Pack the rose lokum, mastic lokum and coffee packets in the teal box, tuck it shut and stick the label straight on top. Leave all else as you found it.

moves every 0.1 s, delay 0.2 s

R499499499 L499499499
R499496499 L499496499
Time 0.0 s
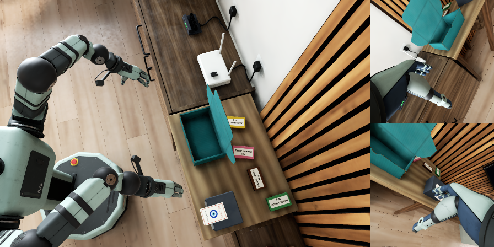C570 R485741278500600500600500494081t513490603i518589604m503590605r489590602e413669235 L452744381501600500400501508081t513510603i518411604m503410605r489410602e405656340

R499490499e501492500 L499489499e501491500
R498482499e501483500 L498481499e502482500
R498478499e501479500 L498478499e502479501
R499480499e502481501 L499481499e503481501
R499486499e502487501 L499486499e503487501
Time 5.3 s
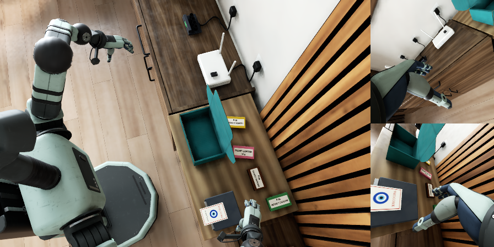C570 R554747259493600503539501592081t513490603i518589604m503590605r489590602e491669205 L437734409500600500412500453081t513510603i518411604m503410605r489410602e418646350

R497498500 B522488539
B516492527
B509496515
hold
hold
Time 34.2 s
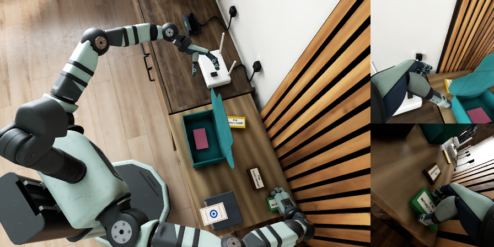C570 R593779268513599504473500596049t513506605i518567606m503567606r490567602e532704229 L523735389525550417404500471081t513510603i518411604m503410605r489410602e426692392

Rt500519497i500489499m500493499
hold
Rt499518497
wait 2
R498496500
R496491501
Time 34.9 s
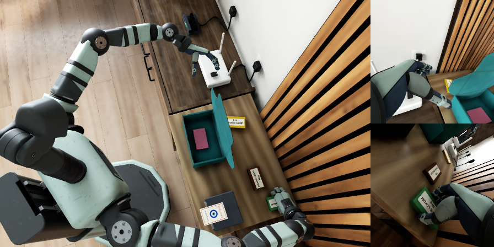C570 R593779268513599504473500596047t513509605i518569605m503568605r490568602e532704229 L523735389525550417404500471081t513510603i518411604m503410605r489410602e426692392

R490482502499503500500
R481474504497506501500
R468470506495510503500
R458470509493513505500
R453473510492515505500e485488472
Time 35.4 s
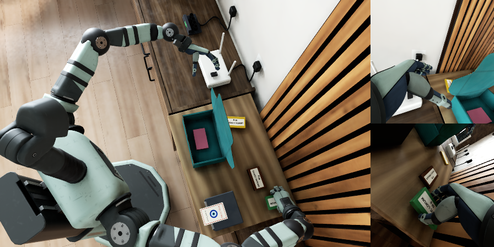C570 R589773269512599501477502597047t513509604i518568605m503568605r490568602e530697224 L523735389525550417404500471081t513510603i518411604m503410605r489410602e426692392

R451476510492516505500
R450477510492517505500
R450478511492517504500
R450478511493516503500
R450479511493517503500
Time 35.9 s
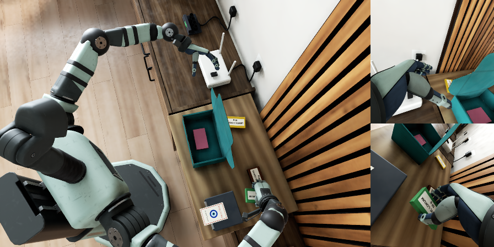C570 R565759273503599485504515599047t513509604i518568605m503568605r490568602e521691208 L523735389525550417404500471081t513510603i518411604m503410605r489410602e426692392

R452480512494518502500
R455481514494518501500
R459484518495518501500
R464487522495518499500
R471492526496519498500
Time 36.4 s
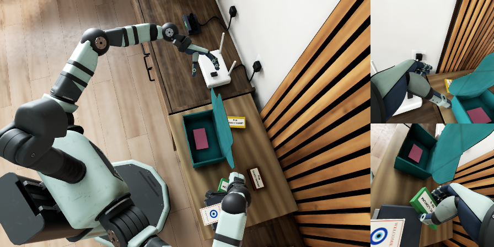C570 R540748279494596474534526590047t513509604i518568605m503568605r490568602e518685207 L523735389525550417404500471081t513510603i518411604m503410605r489410602e426692392

R478497530498519497500
R484501535499518496500
R488505537500518495500e502479559
R491508539501518493500e500486562
R493510539502518493500
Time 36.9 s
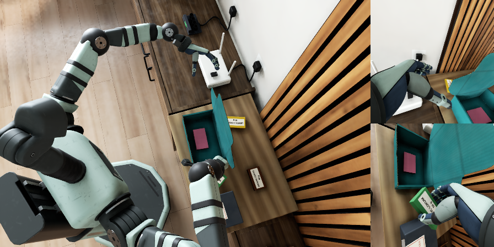C570 R526745294489595472563529572047t513509604i518568605m503568605r490568602e518667228 L523735389525550417404500471081t513510603i518411604m503410605r489410602e426692392

R494512539503518492500
R494513538503517492500
R493516537504517492500e479500564
R493519536504517492500e475505563
R492525534504516491500e472512562
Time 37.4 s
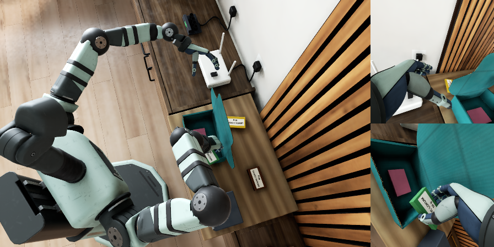C570 R522751315493597478586517548047t513509604i518568605m503568605r490568602e515662262 L522735389525550417404500471081t513510603i518411604m503410605r489410602e426692392

R492531532504515492500e472521559
R495532523503511494500e480525546
R497530513502507496500
R499523505502503498500
R499516501501501499500
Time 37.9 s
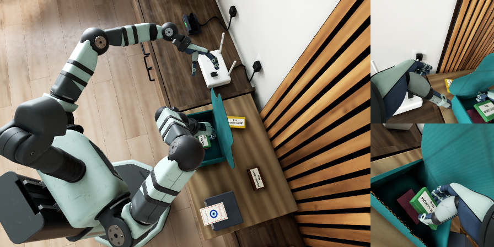C570 R519766334501599485597502523047t513509604i518568605m503568605r490568602e501669292 L522735389525550417404500471081t513510603i518411604m503410605r489410602e426692392

R500510499
R500506499
hold
R499500499
hold
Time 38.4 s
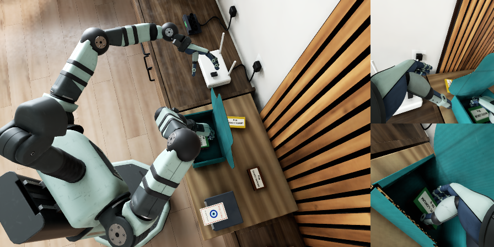C570 R518775335503599486598500520047t513509604i518568605m503568605r490568602e500676298 L522735389525550417404500471081t513510603i518411604m503410605r489410602e426692392

hold
hold
hold
R501500498
R501500497
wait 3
